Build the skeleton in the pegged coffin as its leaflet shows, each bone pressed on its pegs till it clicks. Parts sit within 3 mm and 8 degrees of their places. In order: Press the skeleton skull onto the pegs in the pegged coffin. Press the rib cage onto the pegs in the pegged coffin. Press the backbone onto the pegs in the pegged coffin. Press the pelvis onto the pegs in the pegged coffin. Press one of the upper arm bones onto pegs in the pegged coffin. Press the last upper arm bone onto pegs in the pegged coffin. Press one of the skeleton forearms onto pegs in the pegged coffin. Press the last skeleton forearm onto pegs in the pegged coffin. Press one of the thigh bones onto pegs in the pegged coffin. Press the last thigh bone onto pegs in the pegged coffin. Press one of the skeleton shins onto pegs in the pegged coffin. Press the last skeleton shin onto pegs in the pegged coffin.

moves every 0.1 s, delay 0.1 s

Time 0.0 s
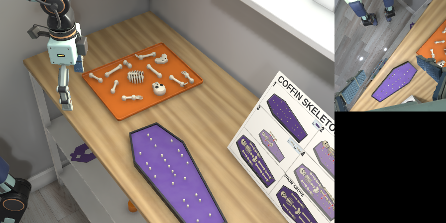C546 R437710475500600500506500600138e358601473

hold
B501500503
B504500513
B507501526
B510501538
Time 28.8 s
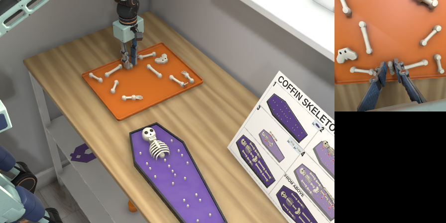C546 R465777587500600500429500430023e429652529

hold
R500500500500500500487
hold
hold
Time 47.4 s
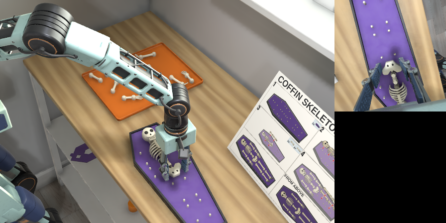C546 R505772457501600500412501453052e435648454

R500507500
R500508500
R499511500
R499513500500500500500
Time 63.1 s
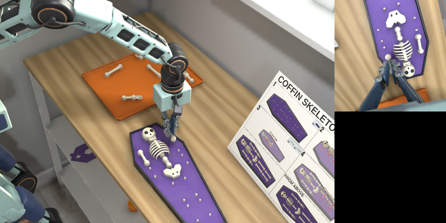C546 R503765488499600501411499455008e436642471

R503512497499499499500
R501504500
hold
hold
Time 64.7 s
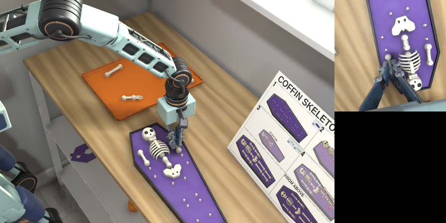C546 R506773485500600500412500453008e440649470

hold
R499507500
R500501500500500501510
R500499500500500501508
hold
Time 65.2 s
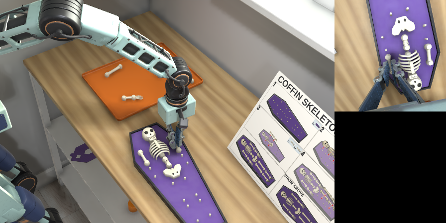C546 R506773485500600500412500453008e439648470

hold
hold
hold
R500498500
R500491500
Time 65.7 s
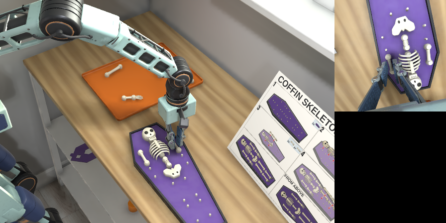C546 R506773485499600500412500453016e440648470

R499484502500499500511
R492480512500496500500
R484480524500490500500
R475487537500481500500
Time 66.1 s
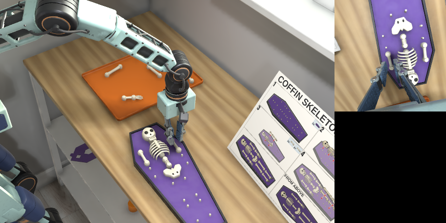C546 R504767487500600500413500451025e437644470

R468494546500473500500
R465499549500469500500
R464499551500467500500
R464500551500467501500
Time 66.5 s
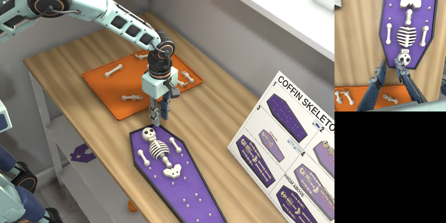C546 R490763508500600500441500419027e432634479

R465500550500468501500
R465501550501468501500
R465502550501469500500
R470508543500475500500
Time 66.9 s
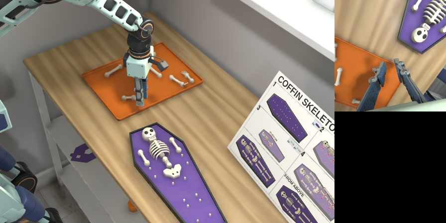C546 R476763527500600500480500402027e431633485

R476515533500483500500
R486519520501491501500
R493518508
R499511501
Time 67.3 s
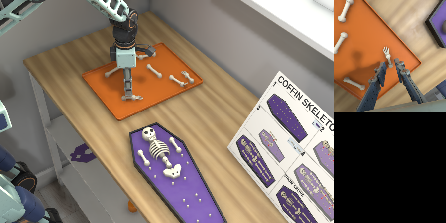C546 R466769542500600499508499400027e432635494

R500504500500500500500
hold
R500500500
R500501500
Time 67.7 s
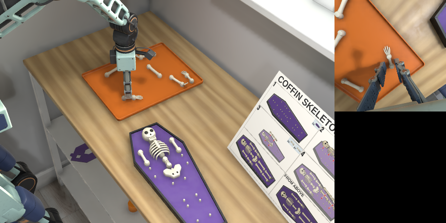C546 R466772543500600500509500400027e433637495

R501507499
R502512499501500499500
R502511500
R501506500
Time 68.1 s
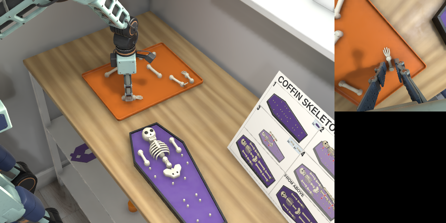C546 R466775542500600500509500400027e434639495

hold
hold
R500500500500500500473
hold
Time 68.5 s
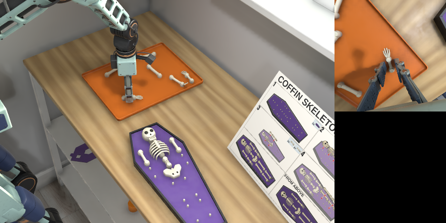C546 R466776542500600501509500400027e435640495

hold
hold
hold
hold
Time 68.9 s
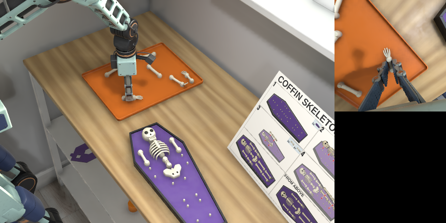C546 R466776542500600500509500400013e435640495

hold
hold
R500492500
R501483498
R506474490500502500500
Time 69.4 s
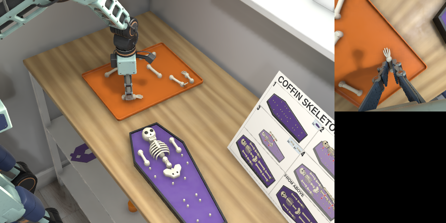C546 R466774542501600501509501400013e434639495

R512473481500506501500
R523479466500514501500
R531488455500521501500
R534496448499526501500
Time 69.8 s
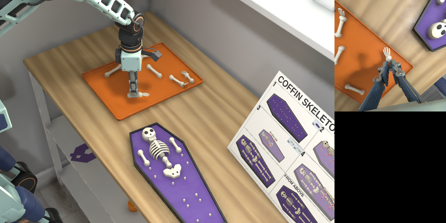C546 R473764531500600500494500400010e431633487

R535499448499527500500
R535500448499527499500
R535500448500527499500
R535500448500527500500
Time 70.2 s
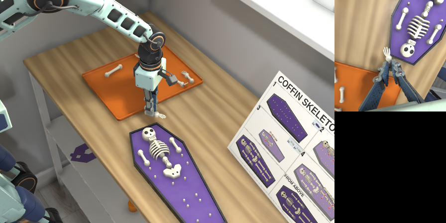C546 R488763509500600500455500411010e432635477

R534501448499527500500
R534501448499526499500
R533501449499525499500
R531504453499522499500
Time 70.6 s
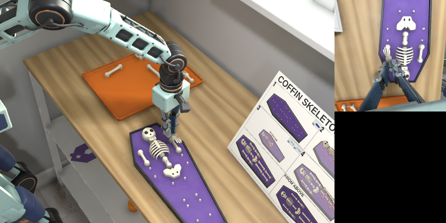C546 R505763483500600500420500440010e436643468

R525509463500516499500
R516513477500509499500
R507516488
R502511496
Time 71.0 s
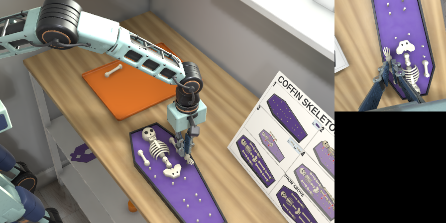C546 R512768472500600500412500453010e439650464

R500504500499500500500
hold
hold
R500501502
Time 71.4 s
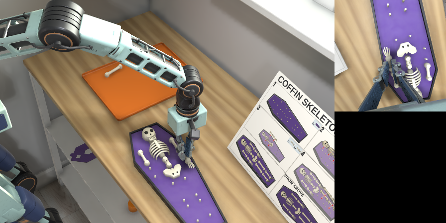C546 R513770471500600499412500453010e440652464

R500503503
R500505503
R499507502
R499510502
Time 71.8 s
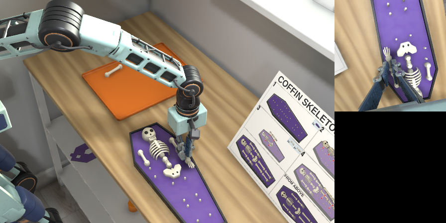C546 R513770472500600499412500453010e440652465

R499513502
R499517502
R499520502
R499523502
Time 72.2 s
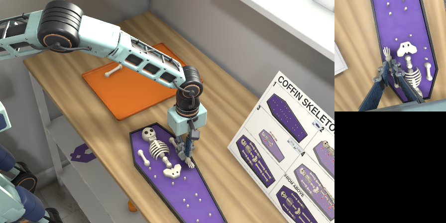C546 R513770472500600500412500453010e441653464

R499525503
R498526503
hold
hold
